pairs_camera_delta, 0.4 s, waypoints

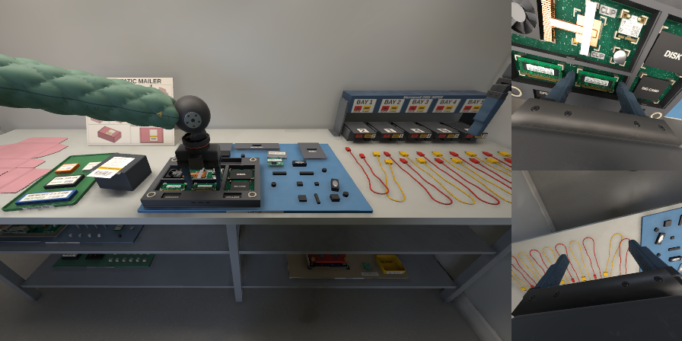R 509 -84 397, 0 83 56, -100 0 0, 110. L -154 38 588, 0 83 56, 100 0 0, 77. Head 0 33. Camera 1257, 0 -83 -56

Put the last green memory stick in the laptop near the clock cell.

L: position x=+0 y=-2 z=-1 grip=-6
